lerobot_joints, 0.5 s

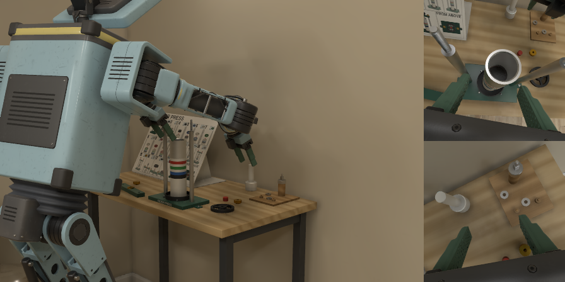R joints 83 32 -75 78 45 -79 -106, 635 -260 144, 39 -20 -90, -47 -88 0, 72. L joints 97 14 -90 120 -136 89 84, 418 -47 249, 54 -21 -82, -37 -93 0, 72. Torso joints 471. Base. Camera -1219 -1277 570, 83 53 -16, 54 -84 0
{"right_j1.pos": 83.4, "right_j2.pos": 32.5, "right_j3.pos": -74.5, "right_j4.pos": 78.0, "right_j5.pos": 44.6, "right_j6.pos": -79.5, "right_j7.pos": -105.8, "right_grip.pos": 66, "left_j1.pos": 97.3, "left_j2.pos": 13.6, "left_j3.pos": -90.4, "left_j4.pos": 120.1, "left_j5.pos": -135.5, "left_j6.pos": 89.1, "left_j7.pos": 83.8, "left_grip.pos": 66, "t1.pos": 471.2, "forward.pos": 0.0, "left.pos": 0.0, "turn_left.pos": 0.0}

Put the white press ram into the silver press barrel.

{"right_j1.pos": 83.4, "right_j2.pos": 32.4, "right_j3.pos": -74.5, "right_j4.pos": 78.0, "right_j5.pos": 44.6, "right_j6.pos": -79.5, "right_j7.pos": -105.9, "right_grip.pos": 66, "left_j1.pos": 96.6, "left_j2.pos": 30.9, "left_j3.pos": -93.0, "left_j4.pos": 126.1, "left_j5.pos": -124.2, "left_j6.pos": 71.3, "left_j7.pos": 52.2, "left_grip.pos": 66, "t1.pos": 471.2, "forward.pos": 0.1, "left.pos": 0.0, "turn_left.pos": 0.0}
